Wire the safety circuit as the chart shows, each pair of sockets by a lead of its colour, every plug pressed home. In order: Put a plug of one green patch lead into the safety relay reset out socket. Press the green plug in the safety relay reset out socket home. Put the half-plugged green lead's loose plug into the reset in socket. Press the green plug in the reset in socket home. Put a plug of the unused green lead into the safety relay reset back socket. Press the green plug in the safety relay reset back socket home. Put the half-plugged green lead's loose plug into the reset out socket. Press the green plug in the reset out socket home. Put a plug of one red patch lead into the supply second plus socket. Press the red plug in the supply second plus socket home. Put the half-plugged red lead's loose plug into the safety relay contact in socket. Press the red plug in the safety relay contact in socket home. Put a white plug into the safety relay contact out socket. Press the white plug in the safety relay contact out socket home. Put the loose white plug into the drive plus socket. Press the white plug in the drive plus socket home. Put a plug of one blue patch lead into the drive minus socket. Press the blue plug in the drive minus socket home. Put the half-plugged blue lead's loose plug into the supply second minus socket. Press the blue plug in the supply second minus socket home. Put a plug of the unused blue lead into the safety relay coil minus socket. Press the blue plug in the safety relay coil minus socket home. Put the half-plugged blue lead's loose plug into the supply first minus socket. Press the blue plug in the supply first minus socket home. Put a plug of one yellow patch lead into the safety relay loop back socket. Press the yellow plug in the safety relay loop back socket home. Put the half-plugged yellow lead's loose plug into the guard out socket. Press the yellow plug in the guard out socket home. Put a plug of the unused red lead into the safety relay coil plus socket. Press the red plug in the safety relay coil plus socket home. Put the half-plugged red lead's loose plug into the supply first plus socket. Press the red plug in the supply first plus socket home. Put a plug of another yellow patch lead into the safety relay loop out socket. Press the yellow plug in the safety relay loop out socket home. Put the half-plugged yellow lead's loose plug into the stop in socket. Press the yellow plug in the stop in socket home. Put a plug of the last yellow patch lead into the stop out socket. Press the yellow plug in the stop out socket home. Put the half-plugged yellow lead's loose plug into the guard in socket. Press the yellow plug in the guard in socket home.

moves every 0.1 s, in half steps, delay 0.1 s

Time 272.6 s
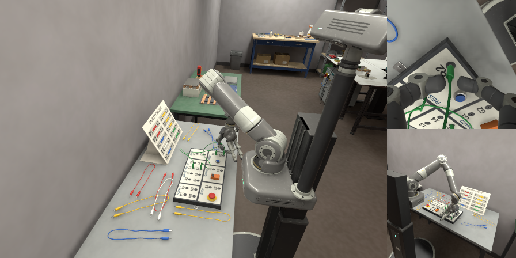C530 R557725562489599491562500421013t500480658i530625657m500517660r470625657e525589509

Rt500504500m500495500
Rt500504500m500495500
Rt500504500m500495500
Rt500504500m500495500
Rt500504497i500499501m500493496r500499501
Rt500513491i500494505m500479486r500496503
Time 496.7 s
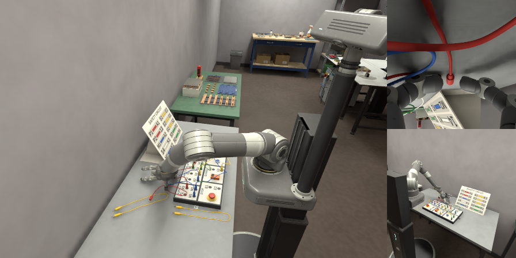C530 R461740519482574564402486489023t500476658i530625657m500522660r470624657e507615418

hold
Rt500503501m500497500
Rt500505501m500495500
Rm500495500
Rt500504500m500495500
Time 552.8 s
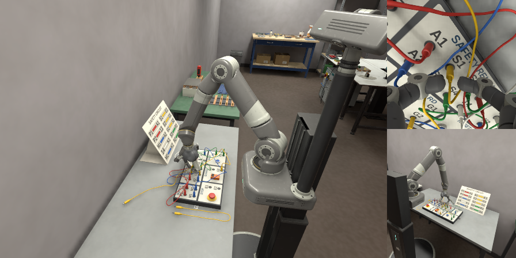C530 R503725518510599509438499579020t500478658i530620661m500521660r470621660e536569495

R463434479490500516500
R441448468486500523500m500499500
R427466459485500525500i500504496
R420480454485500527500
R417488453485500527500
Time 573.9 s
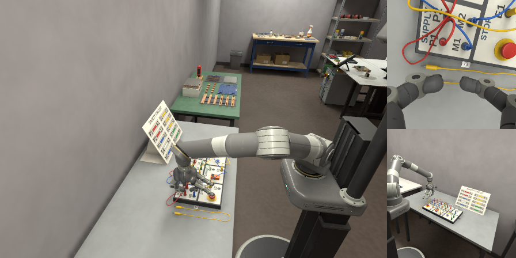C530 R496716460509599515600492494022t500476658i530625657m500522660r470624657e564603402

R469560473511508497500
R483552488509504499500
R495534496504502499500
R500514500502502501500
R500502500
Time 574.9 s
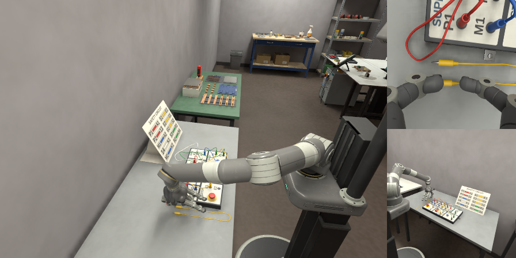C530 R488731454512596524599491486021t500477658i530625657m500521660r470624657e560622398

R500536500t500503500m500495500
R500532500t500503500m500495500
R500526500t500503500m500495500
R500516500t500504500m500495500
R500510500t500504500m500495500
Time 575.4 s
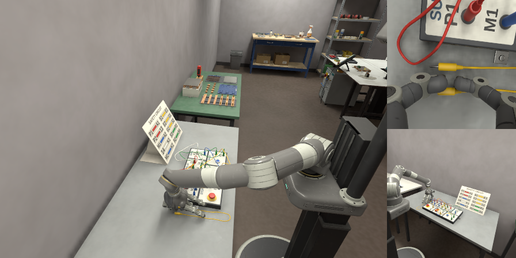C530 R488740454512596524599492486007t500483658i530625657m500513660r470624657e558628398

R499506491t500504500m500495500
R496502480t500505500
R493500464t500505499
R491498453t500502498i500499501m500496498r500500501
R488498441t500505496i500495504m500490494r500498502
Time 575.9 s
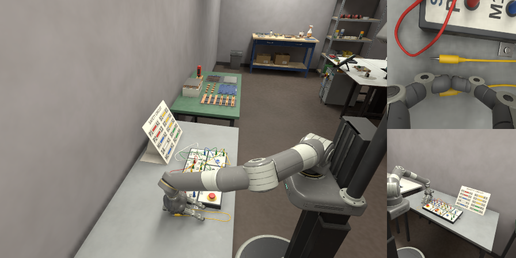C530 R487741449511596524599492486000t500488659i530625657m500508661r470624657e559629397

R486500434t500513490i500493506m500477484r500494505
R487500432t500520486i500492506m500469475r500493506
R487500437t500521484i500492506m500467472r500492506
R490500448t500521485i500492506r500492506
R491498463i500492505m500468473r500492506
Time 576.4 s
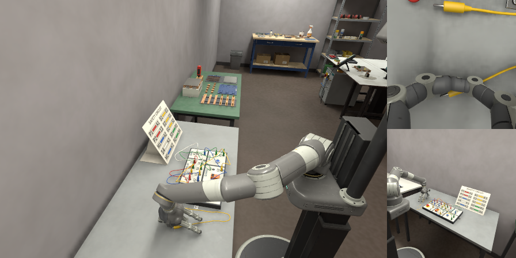C530 R483741432511596524599492486000t500489657i530616664m500505659r470618663e562632393

R496492482i500492505r500492505
R498482499i500492505r500492505
R502462507t500517488i500492505m500472478r500492505
R502450507t500514490i500492505m500477482r500492505
R501464503t500510493i500491504m500482487r500492504
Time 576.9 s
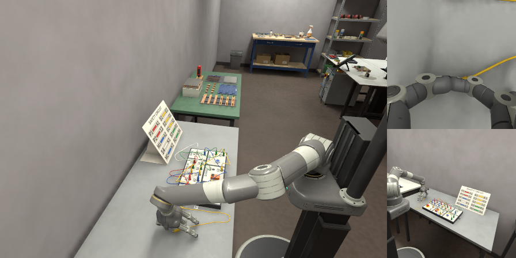C530 R482737428511596524599492486000t500490656i530604672m500505659r470605671e563630392

Rt500506495i500491504m500487491r500491504
Rt500503497i500491504m500493495r500491504
Rt500499499i500491504m500499498r500491504
R500500500500498500500t500497500m500502500r500493503
R500496500503488499500t500494501i500505498m500506501r500505498
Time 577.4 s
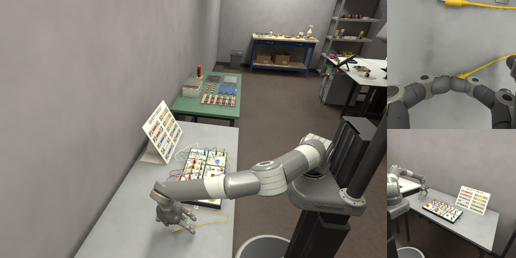C530 R482732428511596524599492486000t500487656i530589679m500507659r470591678e564627392

R503492499507478498500t500489501i500517492m500513502r500520489
R503488499509470499500t500488501i500527485m500516502r500526485
R503488499511466499500m500513501r500519489
R503488499511464499500t500496500i500516489m500506500r500514490
R504488499510464501500i500513490r500511491
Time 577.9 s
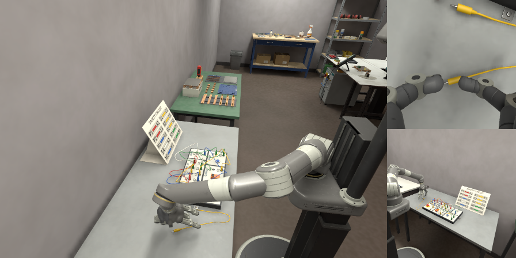C530 R483730428506595532599491508023t500475658i530612667m500522661r470614665e568625388

R506488500512464502500
R507488498512464502500t500501501m500499500
R507490498509464503500r500502499e537490470
R508490501509464503500e539486473
R510490501511466504500t500501500m500499500e539478477
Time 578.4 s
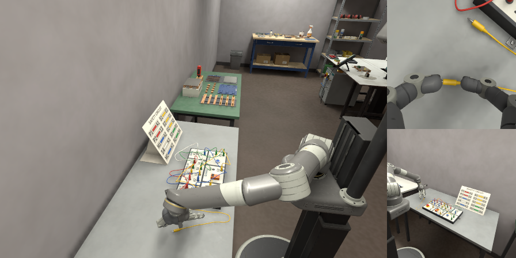C530 R484727428491591541590490541025t500475658i530624657m500523660r470625656e577621381

R511490499511466506500e538474481
R511492499509464505500t500501500m500499500e537474483
R510492501508464507500e534470488
R512494502508466507500
R514494503508466507500
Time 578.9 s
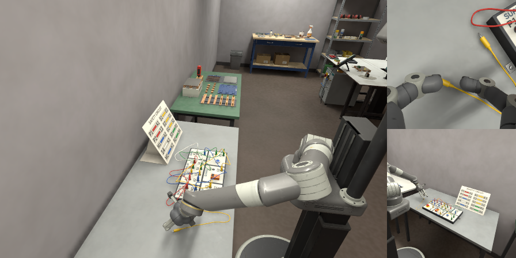C530 R486724428472586542571489569023t500475658i530624657m500522660r470625657e587613376

R515496501508464509500
R516498501506464508500
R515500505506466508500
R513502506506466508500
R513506504505464510500
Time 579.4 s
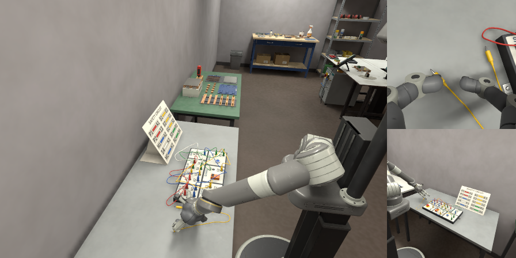C530 R490723428452581535545488589023t500476658i530625657m500522660r470625657e591600380

R513506504505464510500
R511506504503464509500
R509506503501464509500e456466568
R508508503501464511500e457480559
R508510503501464511500e454492556
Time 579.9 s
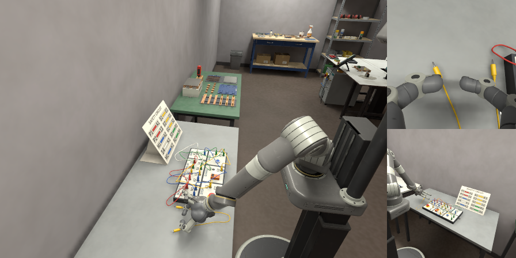C530 R493725429436574519513486598023t500476658i530625657m500522660r470625657e582588396

R507512504499464510500e455500552
R504514506499464510500e452512549
R504514506499464510500e452516547
R503512505497464509500e452518547
R501512504497466509500e454524544
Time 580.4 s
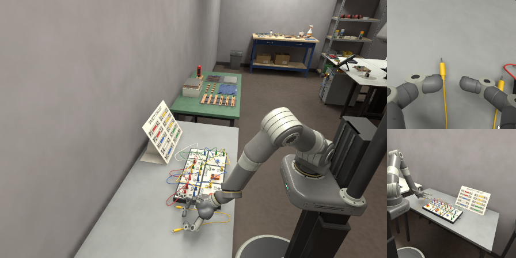C530 R494728429426567495480485597023t500476658i530625657m500522660r470625657e570589409

R502512507497468509500e457528540
R500510506497474508500
R500508506499482504500
R499504502497490501500
hold
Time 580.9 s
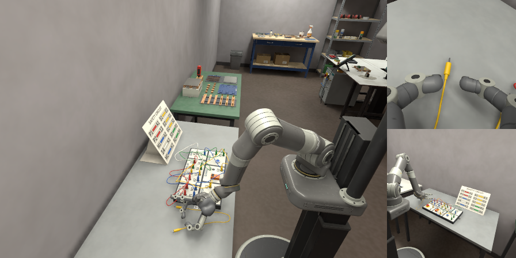C530 R495731429426561473455485588023t500476658i530625657m500522660r470625657e560595419

hold
hold
R487516496
R474532489500498500500
R471534486500496500500
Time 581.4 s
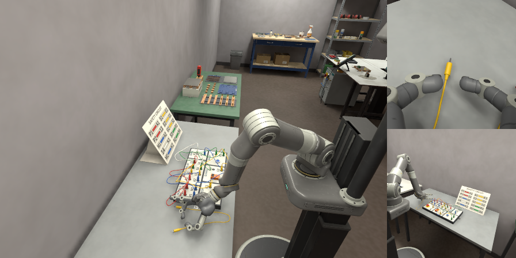C530 R494732429426561472454485588023t500476658i530625657m500522660r470625657e559596419

R474528489502496501500
R482522492501496503500e488528492
R487518494e492524493
R492514497500498500500e494516498
R498508499
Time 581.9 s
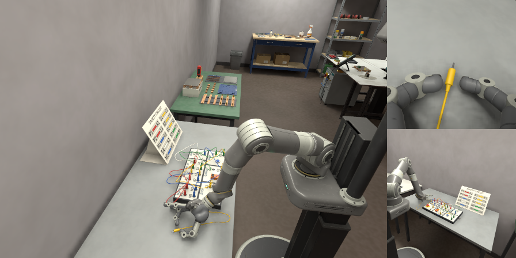C530 R487740426427561470452485586023t500476658i530625657m500522660r470625657e555605418

hold
R501506503
hold
hold
Rt500504500m500495500
hold
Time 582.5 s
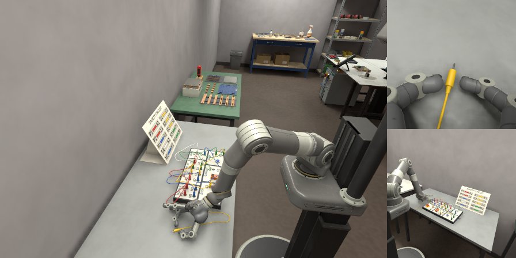C530 R487740425427561469451486586022t500476658i530625657m500522660r470625657e554605418

Rt500504500m500495500
Rt500504500m500495500
Rm500495500
Rt500504500m500495500
Rt500504500m500495500
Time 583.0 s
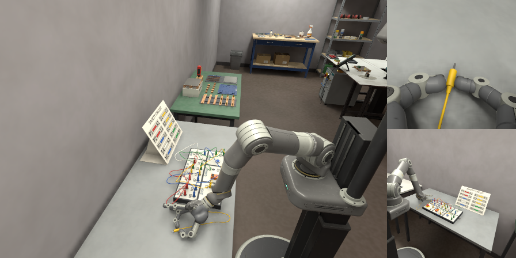C530 R487740425427561469451486586010t500480658i530625657m500514660r470625657e554605418

Rt500504500m500495500
Rt500499500m500499499
Rt500508495i500497502m500486491r500498502
Rt500516490i500494505m500474480r500494505
Rt500522485i500493506m500466472r500492507
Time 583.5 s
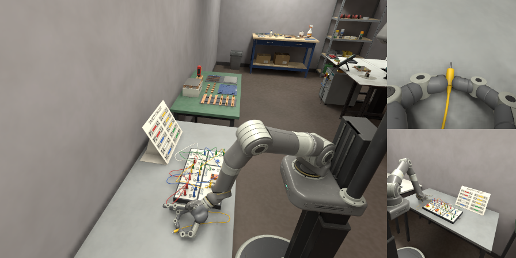C530 R487740425427561469451485586005t500483657i530622659m500511660r470624658e554605418

R501500503i500492506r500492506
R502494501t500524484i500492506m500465471r500492506
R500482500i500492506r500492506
R500468500i500492505r500492506
R499460502t500522484i500492505m500465471r500492505
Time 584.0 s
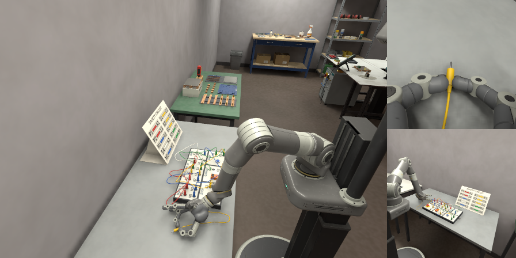C530 R487738426427561469451484586004t500484658i530611668m500511661r470614666e555604418

R500458500t500519487i500492505m500469476r500492505e522462499
R500466500t500516490i500492505m500473481r500492505e518470496
Rt500512492i500491504m500478485r500492505
R500496500t500511493i500493503m500480487r500492505
Rr500495503
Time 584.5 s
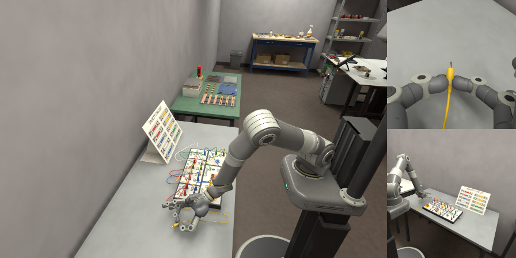C530 R487730426427561469451485586004t500483658i530598675m500511661r470602674e559595419

R500500500i500496501r500498501
Ri500497501r500501499
Ri500517491r500515490
Ri500522488r500521486
Ri500521487r500521485
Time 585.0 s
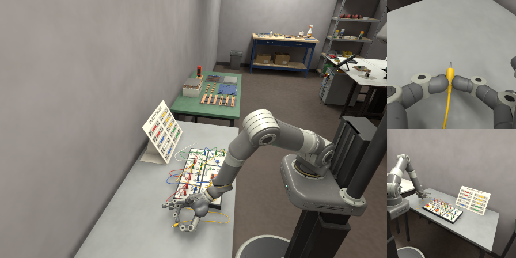C530 R487730426427561469451485586004t500483658i530608670m500511661r470610668e559596419

Ri500519486r500516487
hold
hold
hold
hold
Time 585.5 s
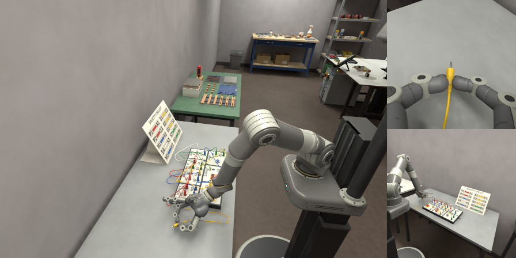C530 R487730426427561469451485586004t500483658i530626656m500511661r470626655e559596419

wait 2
R502464501501508496500
R504428501503516491500
R507404504504518489500e582404494
R508396507506518489500
R509394511505520491500
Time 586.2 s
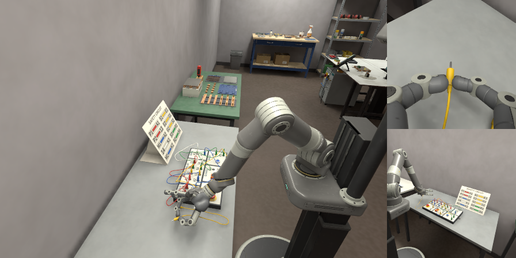C530 R488717426428565477459486590004t500483658i530626656m500511661r470626655e570582418

R512394515503520491500
R515394518502518488500e597418545
R515394520504518489500
R515394520504518489500
R515394520502518488500
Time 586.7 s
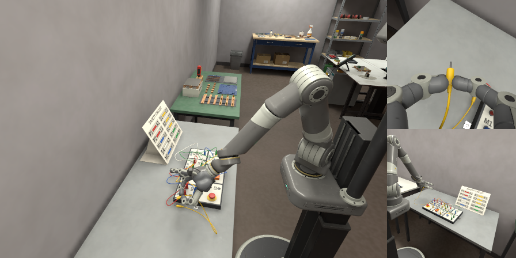C530 R491688431431572492474486596004t500483658i530626655m500511661r470626655e597558428

R516394522502518488500
R516396522502518488500
R515396520502516488500
R515394520502512488500
R514394522503508486500
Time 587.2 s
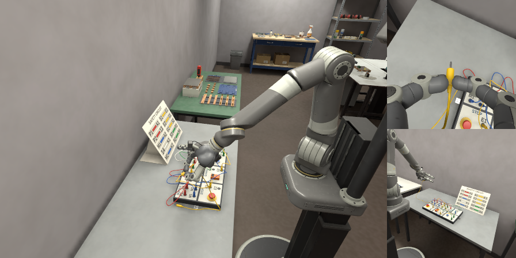C530 R496659437439579504489487598004t500483658i530626655m500511661r470626655e619548445

R512394521503504486500
R511394516501502485500
R509394516501502484500
R508392515503502484500
R504392512503502486500
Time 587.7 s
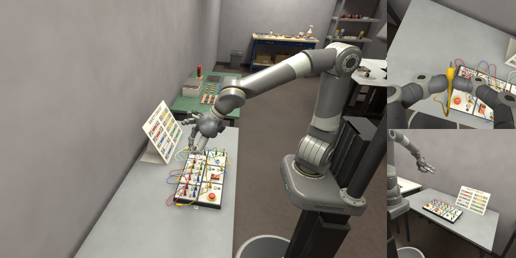C530 R500630442450586507491487599004t500483658i530626655m500511661r470626655e629546455

R502392507501502485500
R499396502501502484500
R495418484501502484500
R492444466503502484500
R490460461503502484500
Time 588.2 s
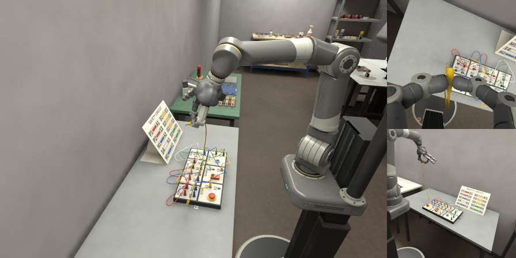C530 R501601442464593509492487599004t500483658i530626655m500511661r470626655e622547449

R491466459501502485500
R492472461501502485500
R492478461503502486500e448518453
R491490457501502485500
R492500455501500485500
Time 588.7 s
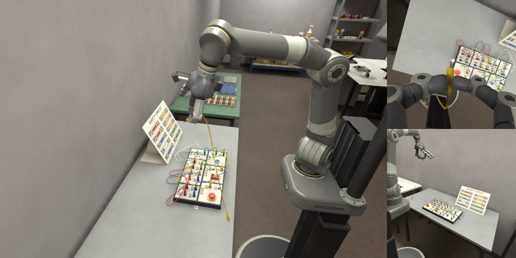C530 R500593432476596512492486599004t500483658i530626655m500511661r470626655e611550440

R494508462501500485500
R493516464501502485500
R494526462501502485500
R493534460501502485500
R492538461503502486500
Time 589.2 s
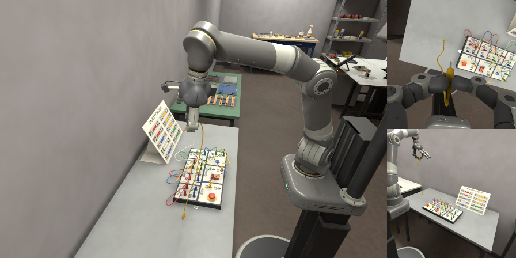C530 R498597419491599513491486599004t500483658i530626655m500511661r470626655e596558429

R494546468501504485500
R504566493498510487500
R516584522498518487500
R526586542496520486500
R526584549496520488500
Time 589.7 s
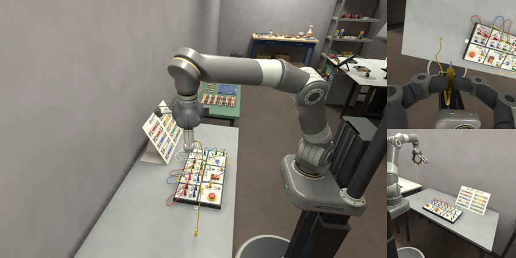C530 R499613416505599513498487599004t500483658i530626655m500511661r470626655e591561426

R527582551496522488500
R531580553496522488500
R532578555496520488500
R533574558496520488500
R535572560496520488500
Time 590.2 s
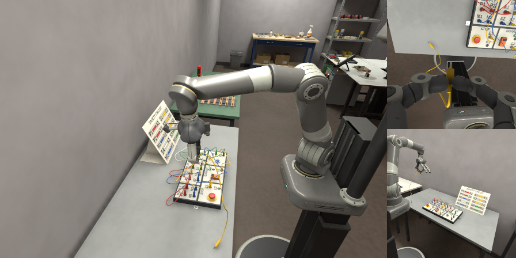C530 R507636430519598506517490598004t500483658i530626655m500511661r470626655e593559431

R534572562494520487500
R536572563493520489500
R535572565493520489500
R536570563493520489500e478512509
R536570563493520489500
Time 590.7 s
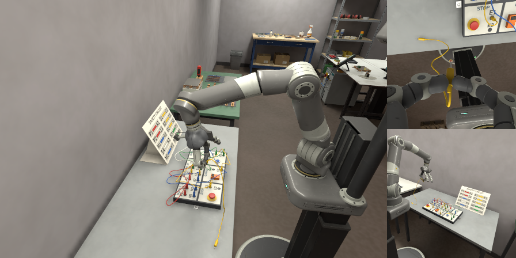C530 R519659449531595494537494593004t500483658i530626655m500511661r470626655e587561436

R538570563493520489500
R537570565492520491500
R537570565492520491500
R536570563492520491500
R534574562491520490500
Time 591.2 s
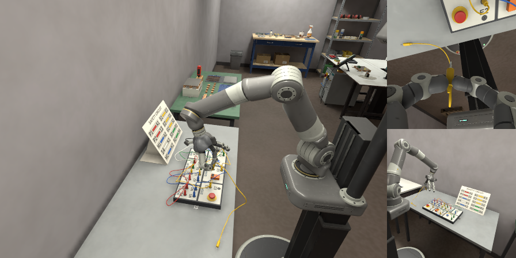C530 R529679467538590480554496584004t500483658i530626655m500511661r470626655e577567442

R535576560490520492500
R533578558490520492500
R534580556492518493500
R530584550492518493500
R524586542489520494500
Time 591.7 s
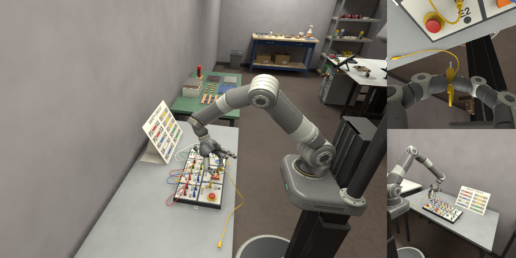C530 R538701482540584464568499573004t500483658i530626655m500511661r470626655e561581455

R519586532489520494500
R512582521491518495500
R505568510494512498500
R501548503498506499500
R500524500500504500500
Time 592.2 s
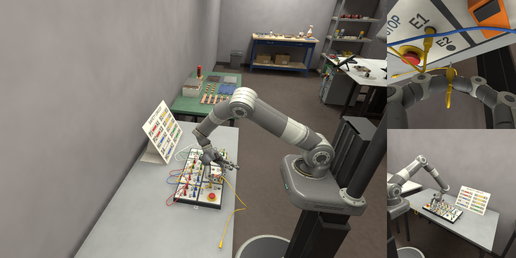C530 R542723488538578450579501562004t500483658i530626655m500511661r470626655e551597466

hold
R500500500
hold
hold
hold
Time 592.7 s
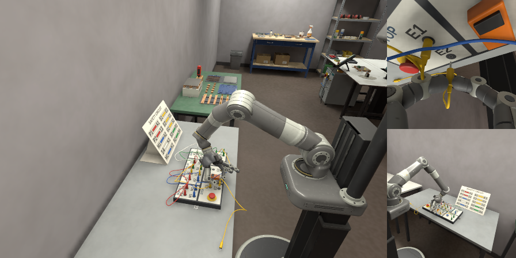C530 R542724488537578450579501561004t500483658i530626655m500511661r470626655e551597467

R499504502500498500500
R499508502
R500510500498498499500
R500510500
R499510502
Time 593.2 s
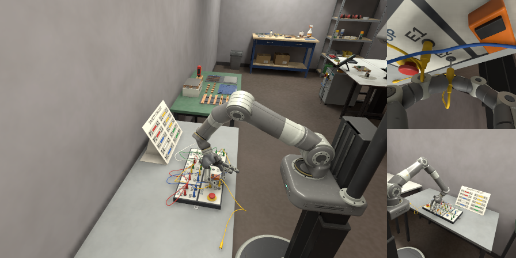C530 R542726488538578450579502562004t500483658i530626655m500511661r470626655e551598467

R500512500
R500512500
R499510502
hold
hold
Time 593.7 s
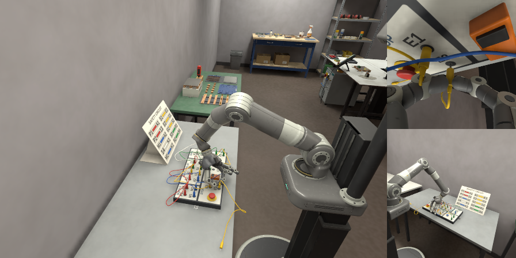C530 R542728488538578450578502562004t500483658i530626655m500511661r470626655e550600468

hold
hold
hold
hold
hold
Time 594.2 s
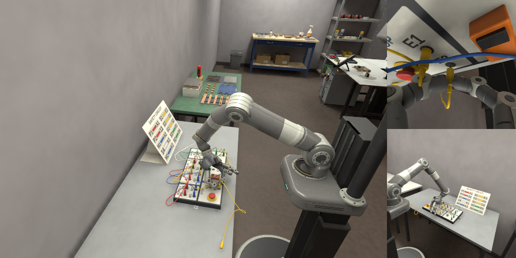C530 R542728488538578450578502562004t500483658i530626655m500511661r470626655e550600468

R500506500
R500510500
hold
hold
hold
hold
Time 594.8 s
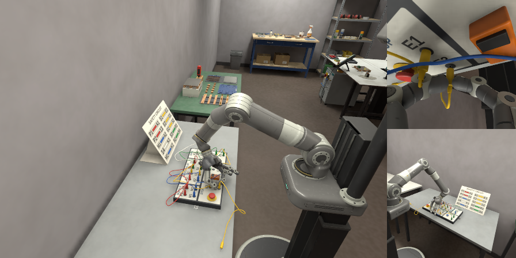C530 R542729488538578450578502562004t500483658i530626655m500511661r470626655e549601468

hold
hold
hold
hold
Rt500501500i500499501m500492494r500499502
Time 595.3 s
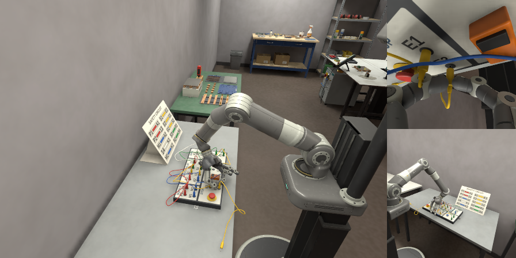C530 R542729488538578450578502562004t500483658i530626655m500511661r470626655e549601468

Rt500495500m500510498
Rt500494499m500512498
Ri500499501m500512500
Rt500496500m500504501
Rt500499500m500499501
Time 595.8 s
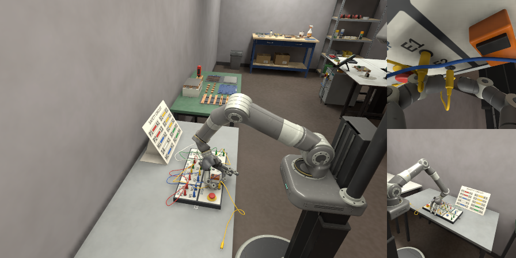C530 R542730488538578450578502562019t500478658i530625656m500520659r470625657e549601468

Rt500501501
R502496501511500506500
R503490497522500516500t500501500m500499500
R504486493527500522500t500501500
R504488493528500522500
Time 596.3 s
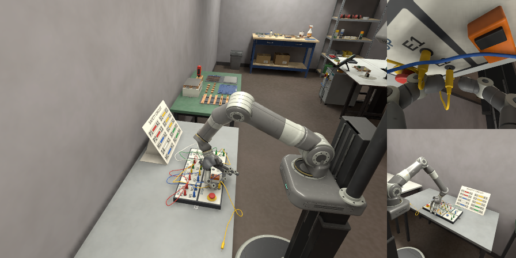C530 R542729488533583456578501562018t500478658i530625657m500520660r470625657e551596463

R503490497529500520500
R503490497529500520500
R502490494529500520500
R504490495527500520500
R503492497519500513500
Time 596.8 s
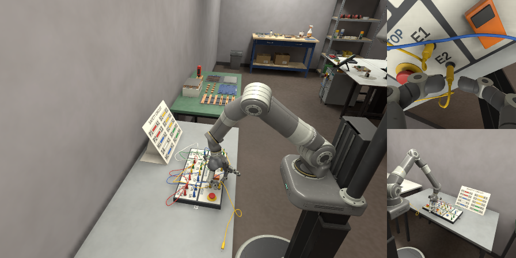C530 R542726487514597481578501562017t500479658i530625657m500519660r470625657e561582447

hold
hold
hold
Rt500502500m500498500
Rt500505500m500495500
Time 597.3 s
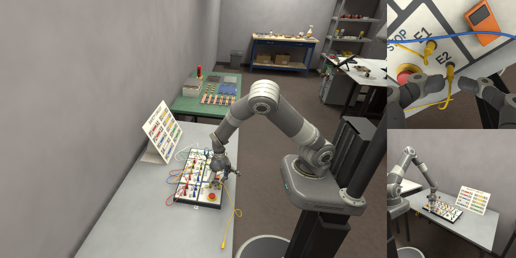C530 R543725487509599489578500562017t500479658i530625657m500519660r470625657e565578443

hold
Rt500504500m500495500
Rt500504500m500495500
Rt500504500m500495500
Rt500504500m500495500
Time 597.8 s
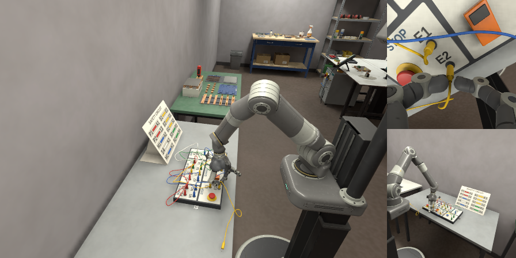C530 R543725487509599489578500562006t500484658i530625657m500513660r470625657e565578443

Rt500504499m500495500
Rt500502498m500495498r500499501
Rt500503498i500497503m500494497r500497503
R500502500t500504498i500496504
R500508500i500495504
R500514500502500501500i500498501r500498501
